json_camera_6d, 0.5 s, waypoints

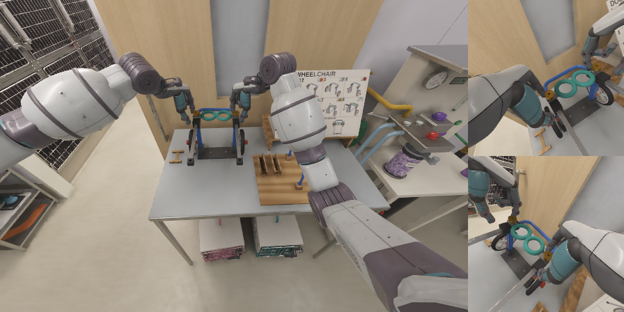R 16 -176 723, -19 72 67, -47 -67 58, 30, tips 21 24 153, 22 95 155, 9 54 93. L -181 -169 710, 20 66 72, -12 75 -65, 28, tips 21 -24 153, 22 -92 154, 8 -54 93. Head -3 47. Camera 1536, 0 -68 -73
{"right": {"position": [0.016, -0.176, 0.723], "rotation": [-0.862, 0.206, -0.463, -0.470, -0.667, 0.578], "gripper": 0.030, "thumb": [0.021, 0.024, 0.153], "index": [0.022, 0.095, 0.155], "middle": [0.009, 0.054, 0.093]}, "left": {"position": [-0.181, -0.169, 0.710], "rotation": [0.973, -0.047, -0.227, -0.116, 0.751, -0.650], "gripper": 0.028, "thumb": [0.021, -0.024, 0.153], "index": [0.022, -0.092, 0.154], "middle": [0.008, -0.054, 0.093]}, "head": [-0.051, 0.820]}

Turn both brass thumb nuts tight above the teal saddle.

{"right": {"position": [0.034, -0.186, 0.732], "rotation": [-0.864, 0.203, -0.462, -0.467, -0.665, 0.582], "gripper": 0.026, "thumb": [0.021, 0.024, 0.153], "index": [0.022, 0.087, 0.154], "middle": [0.009, 0.054, 0.093]}, "left": {"position": [-0.175, -0.177, 0.722], "rotation": [0.971, -0.041, -0.234, -0.126, 0.746, -0.654], "gripper": 0.027, "thumb": [0.021, -0.024, 0.153], "index": [0.022, -0.089, 0.155], "middle": [0.008, -0.054, 0.093]}, "head": [-0.050, 0.819]}
